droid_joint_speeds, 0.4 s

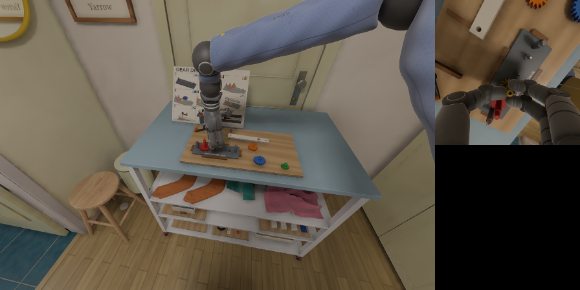R joints 117 6 -111 103 -68 23 -24, 668 137 51, -2 -2 -100, -87 -50 3, 0, tips 0 -13 158, 15 10 160, -15 7 159. Torso joints 562. Base. Camera 139 14 525, 74 15 -66, 19 -98 0

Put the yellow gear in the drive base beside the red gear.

[-0.03, 0.00, -0.01, 0.00, 0.01, -0.03, 0.01, 1.00, 0.000, 0.000, 0.000, 0.000, 0.000, 0.000, 0.000, 0.000, 0.000, 0.000, 0.000, 0.000, 0.000]
